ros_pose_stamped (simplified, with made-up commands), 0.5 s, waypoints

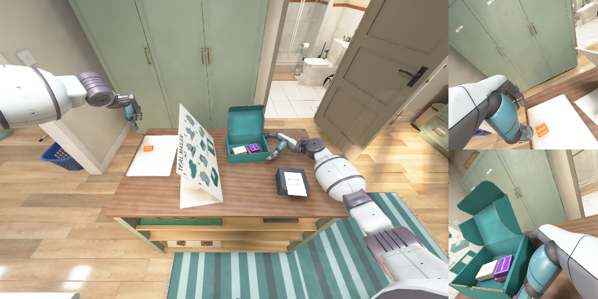R 740 -228 887, -7 86 -50, 100 8 -1, 119, tips 21 -21 147, 30 142 146, 6 141 148. L 732 420 1075, 2 0 -100, -99 -16 -2, 51, tips 22 -22 154, 30 -93 155, 6 -94 155. Base. Head 0 47. Camera 109 0 1546, 68 0 -73, 0 -100 0
right_pose: {position: {x: 0.7402, y: -0.2279, z: 0.8865}, orientation: {x: -0.590, y: -0.634, z: -0.337, w: 0.370}}
right_gripper: {position: 0.1190}
right_thumb: {thumb_x: 0.0207, thumb_y: -0.0215, thumb_z: 0.1468}
right_index: {index_x: 0.0295, index_y: 0.1424, index_z: 0.1456}
right_middle: {middle_x: 0.0056, middle_y: 0.1413, middle_z: 0.1478}
left_pose: {position: {x: 0.7320, y: 0.4196, z: 1.0750}, orientation: {x: -0.763, y: 0.646, z: -0.008, w: 0.009}}
left_gripper: {position: 0.0511}
left_thumb: {thumb_x: 0.0216, thumb_y: -0.0221, thumb_z: 0.1536}
left_index: {index_x: 0.0299, index_y: -0.0934, index_z: 0.1549}
left_middle: {middle_x: 0.0056, middle_y: -0.0936, middle_z: 0.1547}
base: {forward: 0.0000, left: 0.0000, turn_left: 0.000}
head: {pan: 0.001, tilt: 0.821}

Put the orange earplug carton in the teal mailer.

right_pose: {position: {x: 0.7404, y: -0.2282, z: 0.8865}, orientation: {x: -0.590, y: -0.633, z: -0.337, w: 0.370}}
right_thumb: {thumb_x: 0.0210, thumb_y: -0.0123, thumb_z: 0.1495}
right_index: {index_x: 0.0297, index_y: 0.1377, index_z: 0.1477}
right_middle: {middle_x: 0.0049, middle_y: 0.1368, middle_z: 0.1485}
left_pose: {position: {x: 0.7531, y: 0.4391, z: 0.9221}, orientation: {x: -0.759, y: 0.651, z: -0.011, w: 0.011}}
left_gripper: {position: 0.0509}
left_thumb: {thumb_x: 0.0216, thumb_y: -0.0232, thumb_z: 0.1536}
left_index: {index_x: 0.0299, index_y: -0.0936, index_z: 0.1549}
left_middle: {middle_x: 0.0055, middle_y: -0.0936, middle_z: 0.1547}
base: {forward: 0.0000, left: -0.0001, turn_left: 0.000}
